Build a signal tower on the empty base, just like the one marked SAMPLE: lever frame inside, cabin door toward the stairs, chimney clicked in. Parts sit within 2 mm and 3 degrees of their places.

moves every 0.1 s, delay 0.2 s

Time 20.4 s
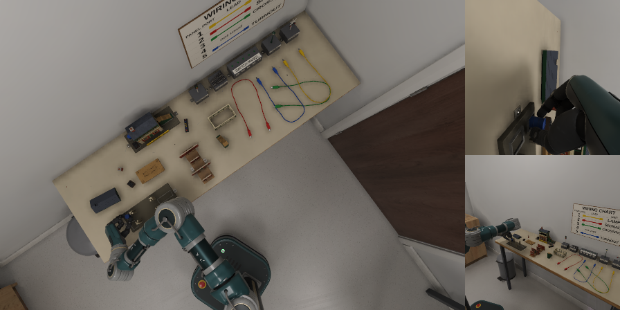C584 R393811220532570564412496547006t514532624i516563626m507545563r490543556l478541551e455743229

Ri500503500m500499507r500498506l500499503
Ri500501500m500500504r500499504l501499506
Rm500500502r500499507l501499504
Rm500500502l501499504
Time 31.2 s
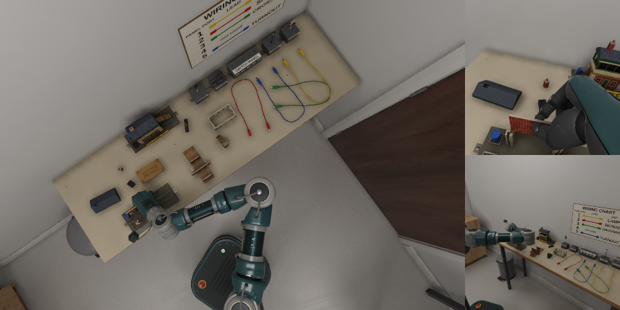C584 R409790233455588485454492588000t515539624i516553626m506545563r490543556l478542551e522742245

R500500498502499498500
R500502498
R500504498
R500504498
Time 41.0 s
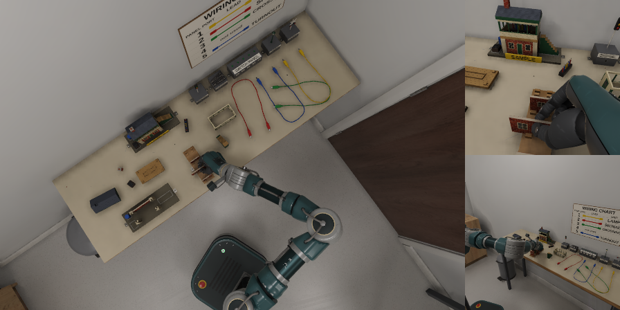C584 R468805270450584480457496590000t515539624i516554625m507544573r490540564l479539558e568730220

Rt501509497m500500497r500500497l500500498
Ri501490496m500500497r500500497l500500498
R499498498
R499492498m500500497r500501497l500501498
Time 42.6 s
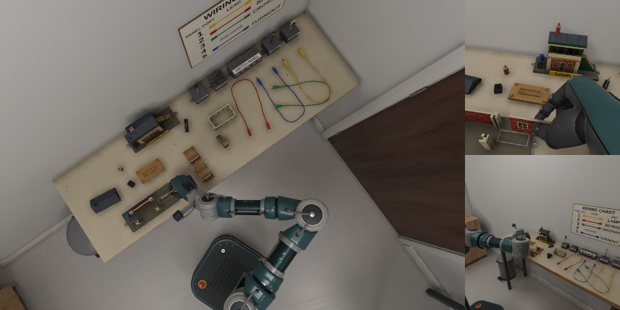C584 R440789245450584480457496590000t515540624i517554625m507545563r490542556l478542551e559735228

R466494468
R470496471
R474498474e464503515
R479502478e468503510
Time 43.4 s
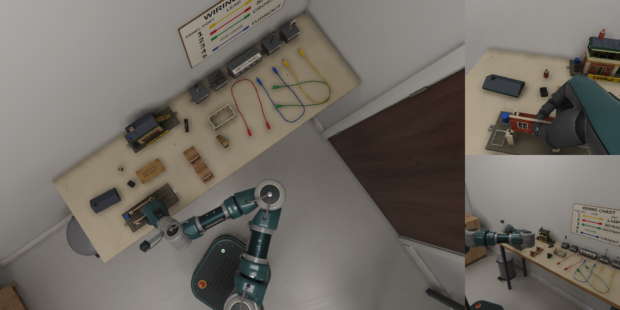C584 R417788224450584480457495590000t515540624i517554625m507545563r490542556l478542551e530741243

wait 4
R501500499
hold
hold
R501499499
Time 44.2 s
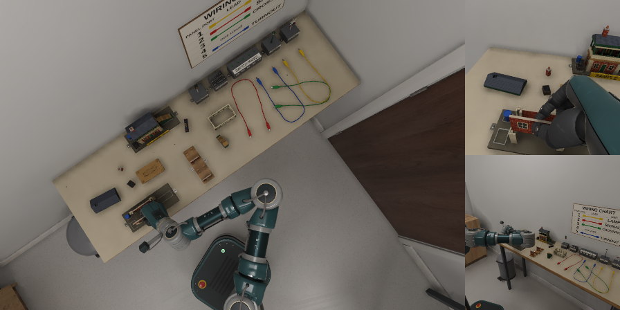C584 R417790223450584480457495590000t515540624i517554625m507545563r490542556l478542551e527743244

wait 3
R499500499501500498500
R499500499502500497500
R499500498503499497500
R499499498503499498500
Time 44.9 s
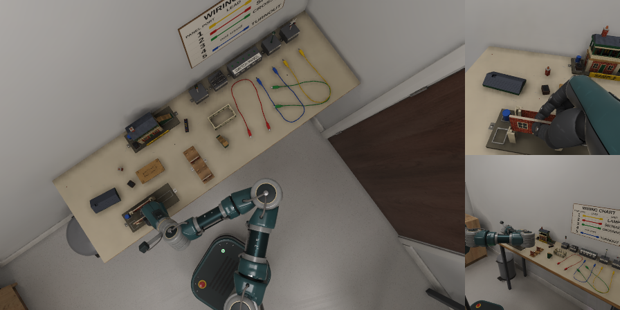C584 R417790223452585481457495590000t515540624i517554625m507545563r490542556l478542551e527742244

R499499498502499498500
R499500499502500497500t502510497i501491497r500501500
R499500499502500497500
R499501498502500498500
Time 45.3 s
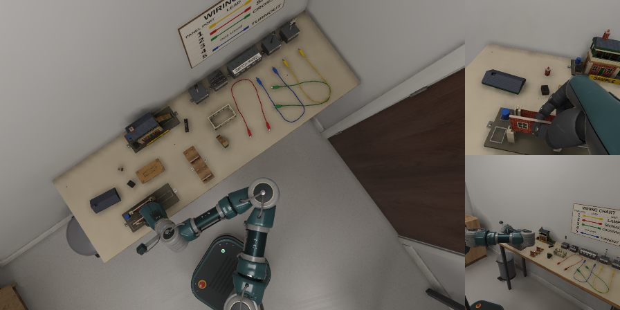C584 R416791223455588483455494589000t515540624i517554625m507545563r490542556l478542551e525743244

R500503498
R500505499
R500504499
R500502498
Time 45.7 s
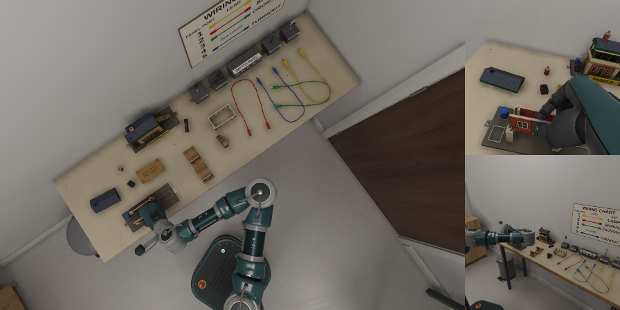C584 R416792223457589485455493589000t516540624i516554625m507545562r490543556l478542551e523743245

R499502498499500501500
R500502498498500503500
R502503500497500505500
R503504500497500505500
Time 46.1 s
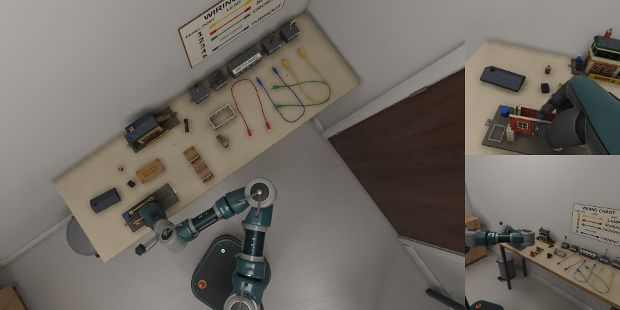C584 R416793223456588484455494589000t516540624i516554625m507545562r490543556l478542551e522743245

R503505500497500505500
R502505500
R502504500499500502500
R501504499
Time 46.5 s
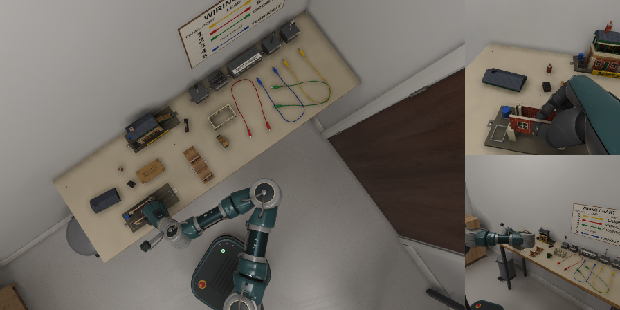C584 R416795224450584481456495590000t516540624i516554625m507545562r490543556l478542551e527744244

R501505499
R500505499
R500504499
R500504498
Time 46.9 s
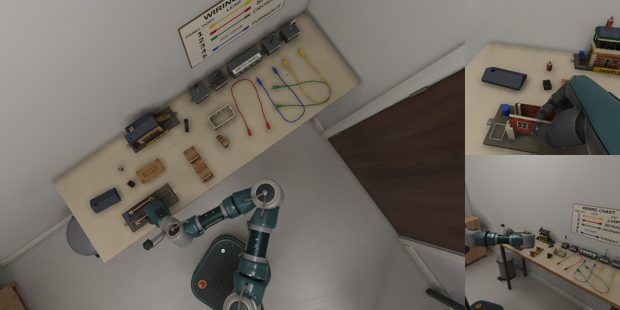C584 R417797224449584480456495590000t516540624i516554625m507545562r490543556l478542551e528745243

R501505499
R500505499
R500505499
R501505499
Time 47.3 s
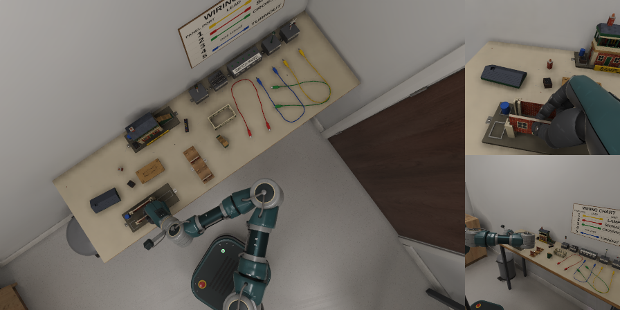C584 R417799224449584480456495590000t516540624i516554625m507545562r490543556l478542551e527745243

R501505499
R501505499
R500505499
R500505499
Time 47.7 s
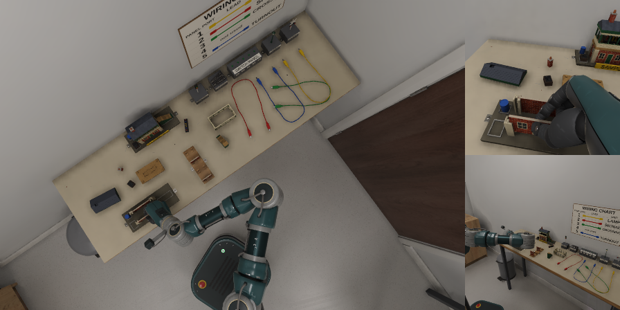C584 R416801224449584480456495590000t516540624i516554625m507545562r490543556l478542551e527746243

R501504499
R501504499
R501505499
R501504499
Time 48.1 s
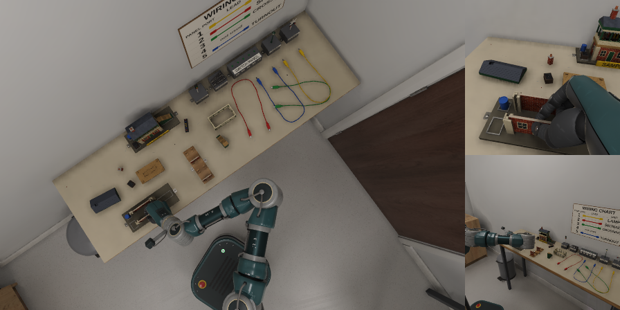C584 R416803224449584480456495590000t516540624i516554625m507545562r490543556l478542551e527747243

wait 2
Rt501505498i501495498
Rt499500500i500499500
Rt500499500i500501500
Rt500498500i500502500
R500500499t500498500i500502500
Rt500497500i500503500
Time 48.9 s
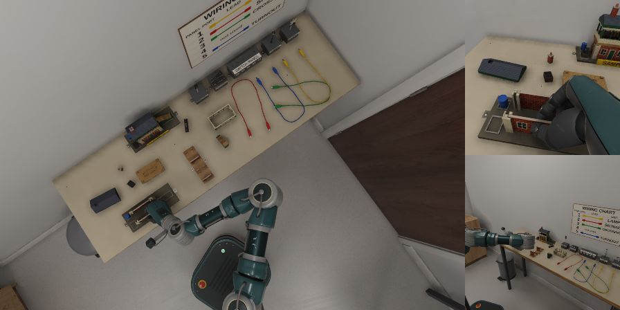C584 R417805224449584480456495590000t516538625i516555626m507545562r490543556l478542551e527748243

Rt500495500i499506500m500499504r500500503l500499503
Rt499496500r500499504
Rt499497500m500499508r500498507l501498506
Rm500500505
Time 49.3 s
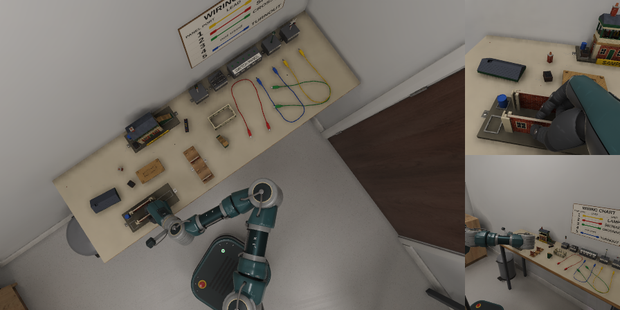C584 R417805224449584480456495590002t516535625i516558626m507545563r490543557l478541552e527748243

Rm499501504r500501503l500500503
Rm499500502r500500502l500500502
Rm500500502r500500502
Rm500500502
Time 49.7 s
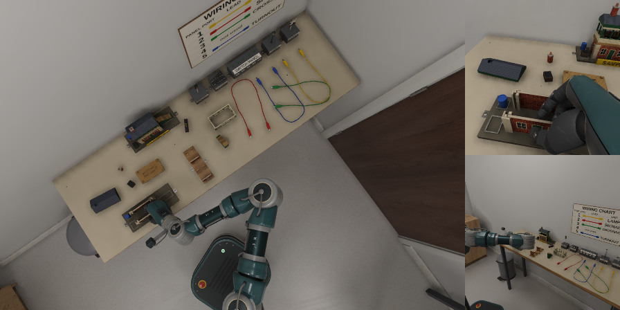C584 R417805224449584480456495590006t515532625i515562626m506544571r490542563l478540558e527748243

Rm500500502r500499501l501500501
R500495498t500498500i500502500r500499501
R500486498
R502479502501499498500
R507477509504499494500
R512480516506500490500
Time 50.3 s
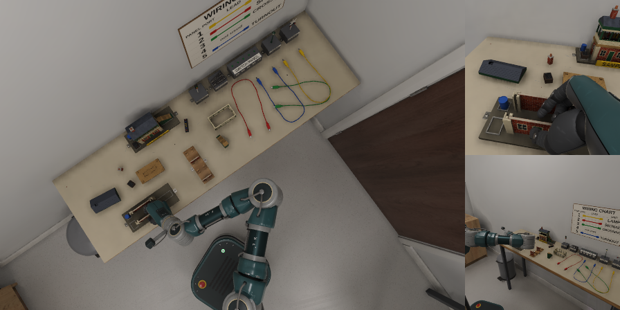C584 R417803224449584480456495590008t515531625i516563626m506544574r490540566l479539559e527747243

R517486521508500487500e509485499
R519491524509500485500e508487499
R520494526510500484500
R520496526511499483500
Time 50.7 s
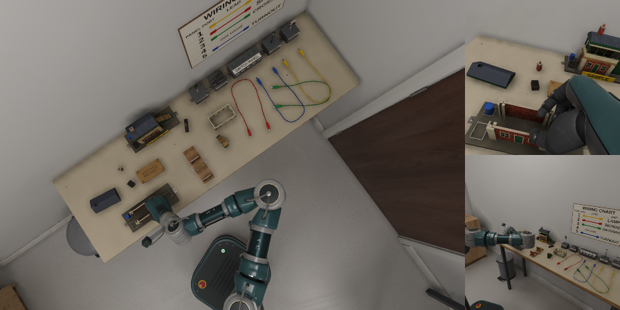C584 R420796229458590485455494589009t515530625i516564626m506544574r490540566l479539559e530742243

R520497526511499483500
R520498526511500484500
R520499526511500484500
R520498526511500484500
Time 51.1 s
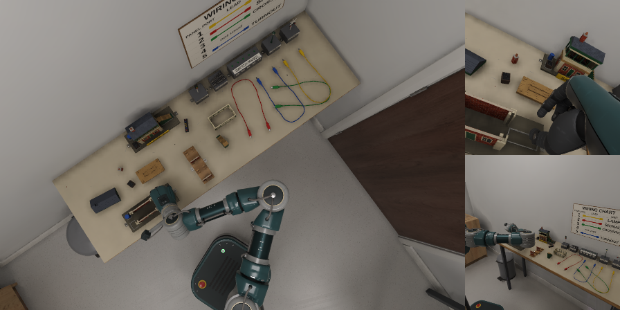C584 R431794242483599501452491587009t515530625i516564626m506544574r490540566l479539559e532740242

R520498526511500484500
R520499526512500485500
R521499526512499485500
R521500525512499485500
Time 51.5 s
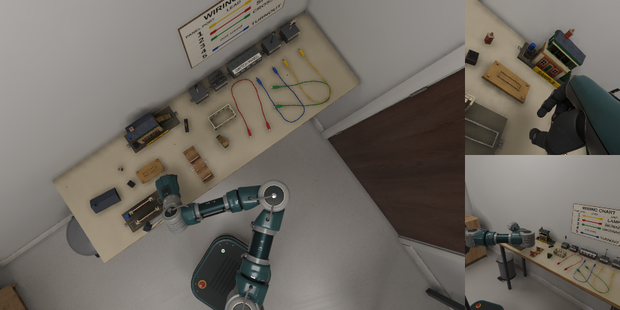C584 R440793254505599516450489586009t515530625i516564626m506544574r490540566l479539559e532739242

R520500524511500485500
R517502522510500486500
R515503520509500488500
R514505517509500490500
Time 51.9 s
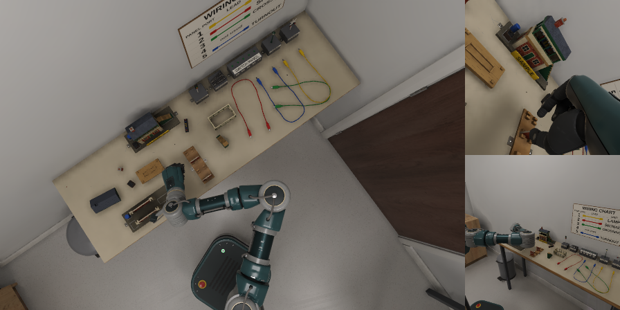C584 R449793266526591532447486584009t515530625i516564626m506544574r490540566l479539559e532739242

R512506514507500492500
R509508510505500494500
R506510506504500496500e500499501
R503508502
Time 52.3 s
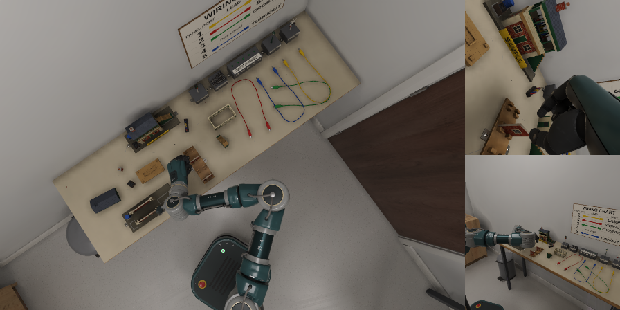C584 R456795274539582542445485582009t515530625i516564626m506544574r490540566l479539559e532740242

R501503499
hold
hold
R500500499
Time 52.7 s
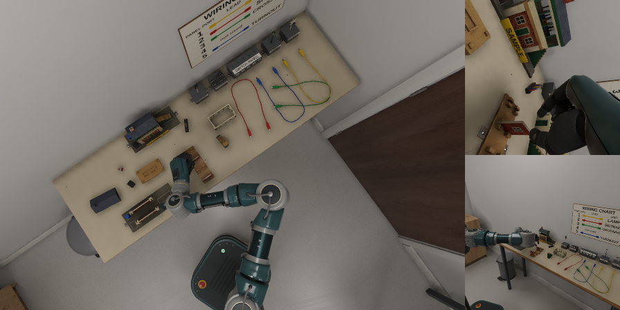C584 R457798277542579544444484581009t515530625i516564626m506544574r490540566l479539559e531740243

R501502500
R504507501501500500500
R506510502502500500500
R506512502
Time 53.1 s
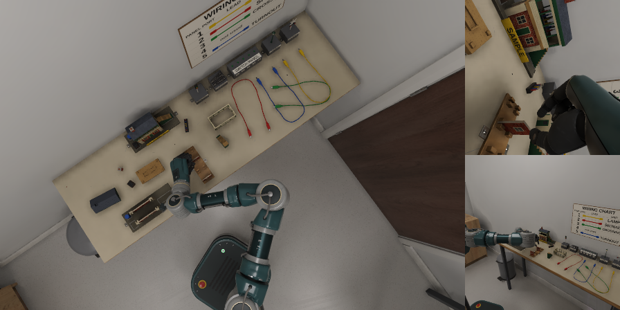C584 R457799277542579544444484581009t515530625i516564626m506544574r490540566l479539559e531740242

R505511502t500503499i500498499
R504509501t501507498i501494498m500499499r500500499l500500499
R502505500t500502500i500499500m500499500r500501500l500499500
Rt500504499i500497499m500500499r500500499l500500499
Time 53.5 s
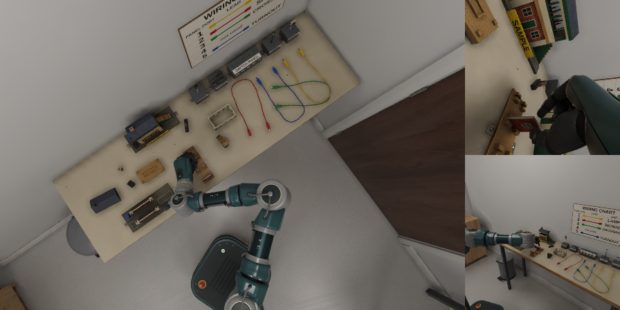C584 R460804278542579546444483581006t515532624i516562625m506544574r490540566l479539559e532742242

Rt500505499i500495499m500500497r500500497l500500497
Rt500499501i500501501m500500501r500500501l500500501
Rt500500501i500500501
Rt500501501i500499501r500500502l500500502
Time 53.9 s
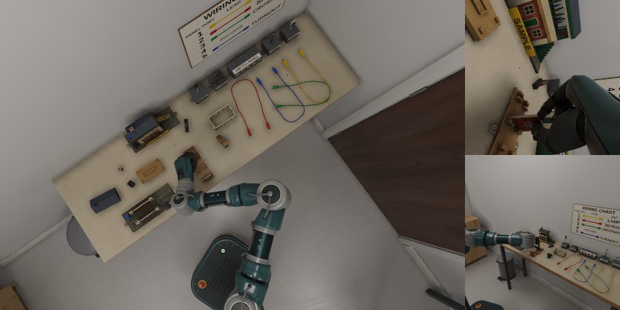C584 R460805278542579546444483581000t515537623i516557624m506544572r490540564l479539557e532742242

Rt500504500
Rt500504500i500496500
Rt499504500i500496500
Rt500504500i501496500
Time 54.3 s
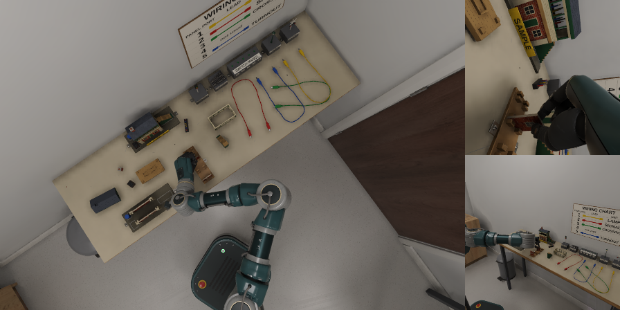C584 R460805278542579546444483581000t515538624i516557625m506543574r490540566l478539560e532742242

Rt500502499i500497499
Rt501506497i501493497m500500497r500500498l501500498
Rt501508497i501492497r500500497
Rt501509497m500500497r500500497l501500497
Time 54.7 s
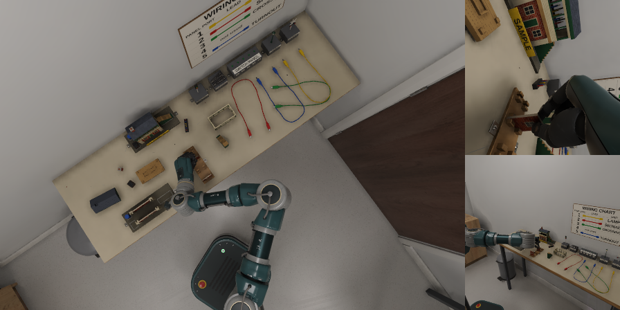C584 R460805278542579546444483581000t515539624i516555626m506543574r490540566l478539560e532742242

Rm500500497r500500497
Rm500500497r500500497l501500497
Rm500500497r500500497
hold
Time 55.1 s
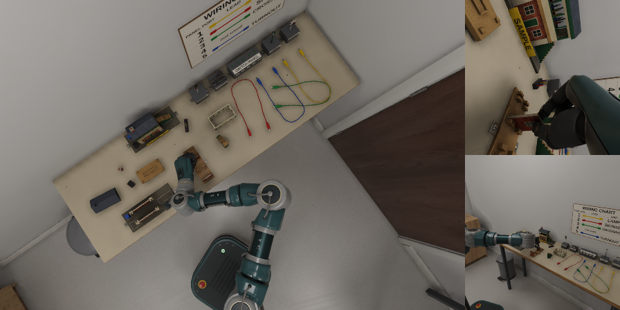C584 R460805278542579546444483581000t515540624i516555625m506544570r490540562l479539556e532742242

R501498499m500500497r500501497l500500498
R501491499
R499482497
R495477492500495500500m500500497r499501498l500501499
R492477487500489500500
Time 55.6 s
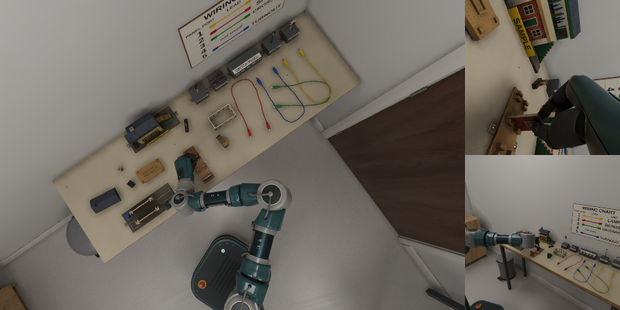C584 R460804278542579546444483581000t515540624i516555625m506544566r491541558l479539553e533742242

R489482483500484500500
R486487481500482500500m500501499r500501499l500501499
R485491479500481501500
R485493478500480501500
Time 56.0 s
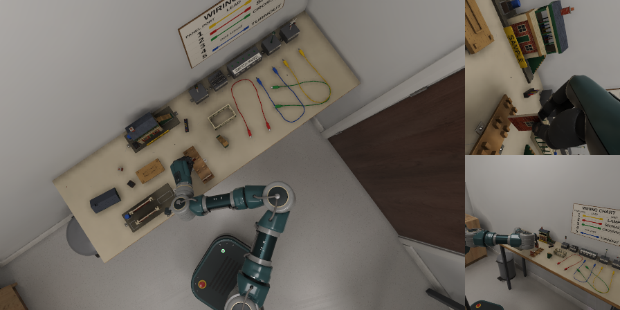C584 R457795274535578551434483573000t515540624i516555625m506544564r490541557l479540552e537740241

R485494478500480500500
R485494479500480500500
R485494479500480500500
R486495479499480501500
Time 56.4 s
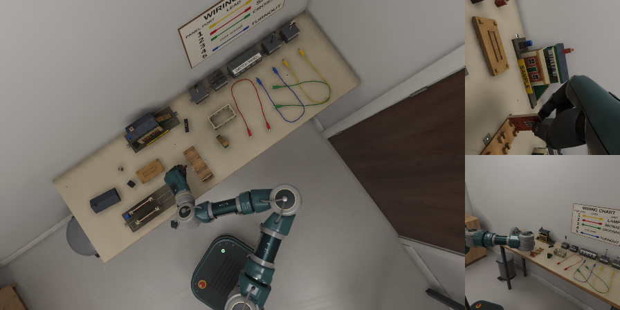C584 R451792267522578558418482554000t515540624i516555625m506545563r490542556l478541551e542739239

R486495479499480501500
R485495480500480500500
R485494480500480500500
R485494479500480501500
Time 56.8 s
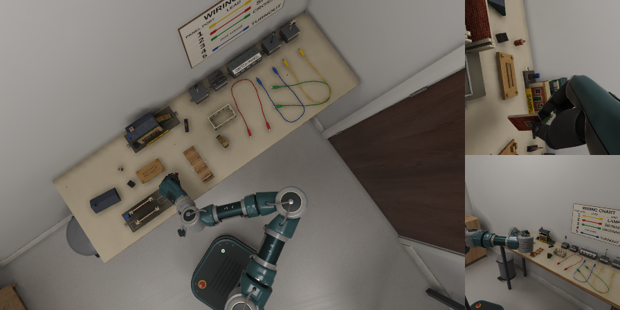C584 R443790258502579562405483526000t515540624i516555625m506545563r490542556l478541551e546739237

R485494480500480501500
R486495480500480500500
R485494481499480500500
R485494480499480501500
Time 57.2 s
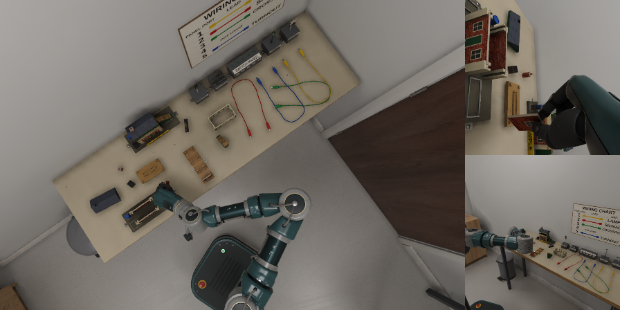C584 R436788250485578560402483497000t515540624i516555625m506545563r490542556l478541551e548738236

R485495481500481501500
R486497482500482500500
R487498483500483500500
R489500485500485500500
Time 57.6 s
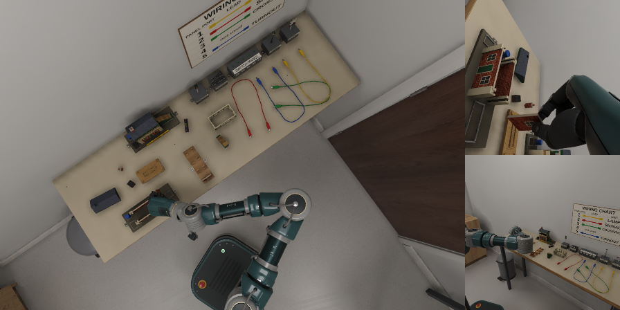C584 R430786243470578554405483473000t515540624i516555625m506545563r490542556l478541551e547738236

R491503487500488500500
R493506489499490500500
R495510493499493500500
R497511496500496501500
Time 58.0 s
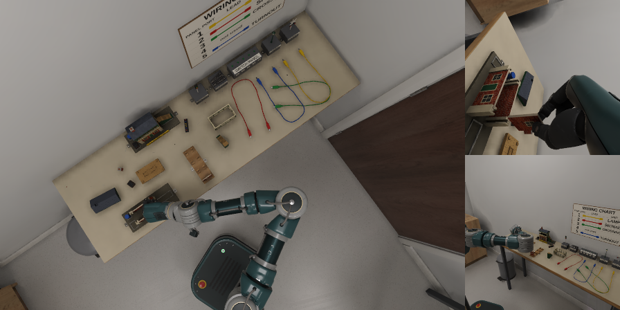C584 R424786236458578546415483451000t515540624i516555625m506545563r490542556l478541551e544739237

R499508497
Rt502508498i501492497r500501499l500501499
hold
hold
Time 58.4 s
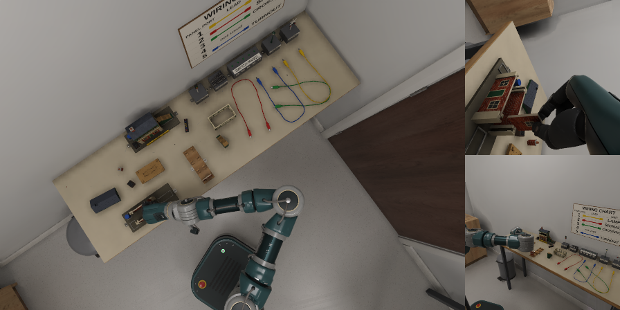C584 R422790234454578542419482445000t515540624i516555625m506545563r490542556l478541551e543739238

R501500498
R501501499
R502502499500499501500
R502502499501499502500
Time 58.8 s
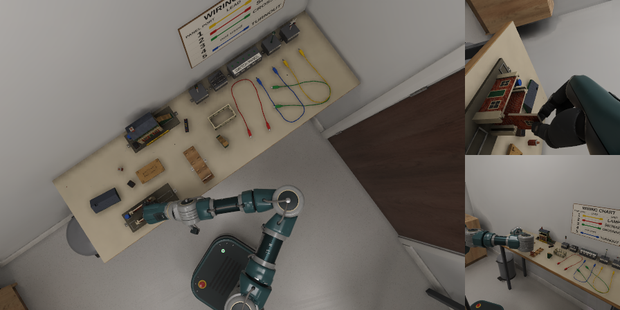C584 R422790234454578542419482445000t516540624i516554625m506545563r490543555l478542550e543739238

R502503499
R501504498500499501500
R500506498
R500506498500500500500
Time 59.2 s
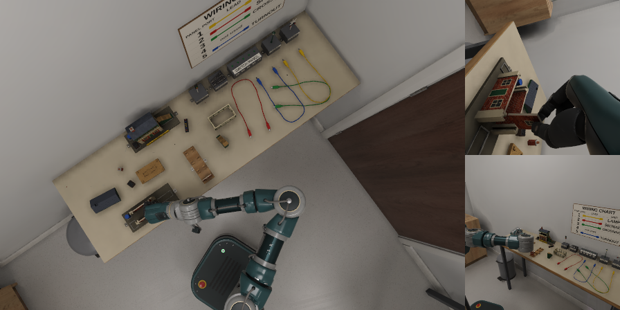C584 R423791235453577542419481444000t516540624i516554625m506545563r490543555l478542550e544739238

R500506498
R500507498
R500509499
R500509499
